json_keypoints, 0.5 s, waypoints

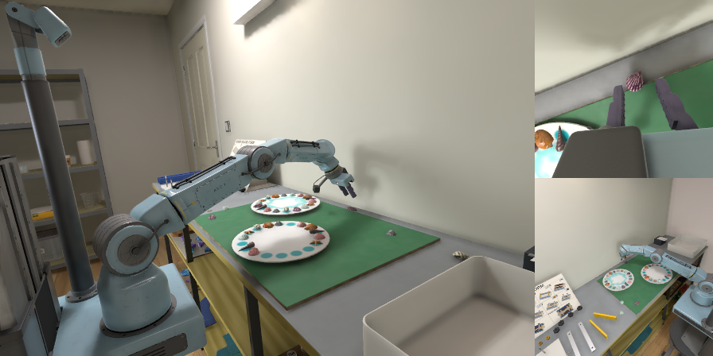R 847 130 911, 46 -14 -88, -18 -98 7, 40. Camera 58 -699 1221, 46 86 -20, 87 -49 -9
{"arm": {"points": [791.4, 147.5, 1016.3, 851.9, 159.7, 909.1, 841.3, 101.1, 913.1]}}

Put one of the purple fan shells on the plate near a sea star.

{"arm": {"points": [792.1, 140.8, 961.7, 852.6, 161.7, 855.8, 847.4, 101.7, 858.2]}}
